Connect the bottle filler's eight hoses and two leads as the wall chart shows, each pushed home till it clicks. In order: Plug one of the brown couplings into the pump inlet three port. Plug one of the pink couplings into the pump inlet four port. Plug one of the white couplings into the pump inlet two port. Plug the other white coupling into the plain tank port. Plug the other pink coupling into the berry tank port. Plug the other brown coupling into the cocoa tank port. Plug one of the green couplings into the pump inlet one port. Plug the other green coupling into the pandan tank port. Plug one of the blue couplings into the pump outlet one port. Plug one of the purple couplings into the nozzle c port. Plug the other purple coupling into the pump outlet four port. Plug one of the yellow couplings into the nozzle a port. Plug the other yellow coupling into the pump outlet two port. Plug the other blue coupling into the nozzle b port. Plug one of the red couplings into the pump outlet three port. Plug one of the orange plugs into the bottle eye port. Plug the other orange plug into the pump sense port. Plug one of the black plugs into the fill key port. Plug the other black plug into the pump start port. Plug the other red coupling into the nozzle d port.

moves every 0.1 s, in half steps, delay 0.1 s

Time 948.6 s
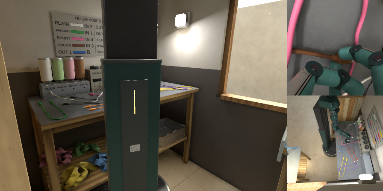C515 R459574530470591470436458436022t500529607i513508650m488507650e471501472

hold
hold
Rt500500499
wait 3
R500482502500500502500
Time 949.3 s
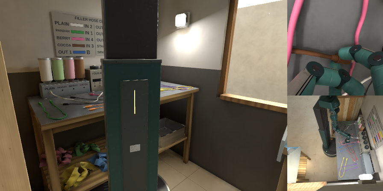C515 R459574530470591470436458436022t500529606i513507650m488507650e471501472

R500466502498500504500
R500464500496500504500
R500470500
R500482502498500502500
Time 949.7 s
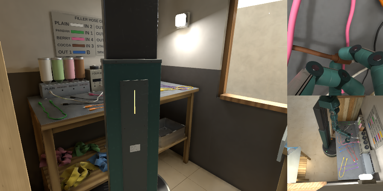C515 R459568531468589468437455437022t500529606i513507650m488507650e471501472

R500492500
hold
hold
R498500502500516500500
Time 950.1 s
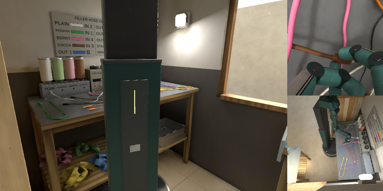C515 R459566531468589468437455437022t500529606i513507650m488507650e471501472

R496500504500532500500
R494500504500544500500
R492498504500550500500
R490498504500550500500
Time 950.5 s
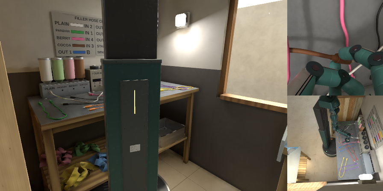C515 R458566531461589477423454455022t500529606i513507650m488507650e471501471

R490498502500550500500
R490500502500550500500
R488500502500552500500
R488498504500552500500
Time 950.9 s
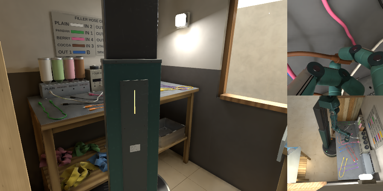C515 R455566533455589494412455487022t500529606i513507650m488507650e471501469

R488498504500550500500
R486498501498550500500
R486498501498552500500
R486498503500552500500
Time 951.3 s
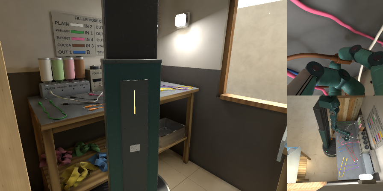C515 R453565533456589511413455521022t500529606i513507650m488507650e472501466

R482498507500550500500
R465496519500540500500
R451498534500528502500
R453516536500516502500
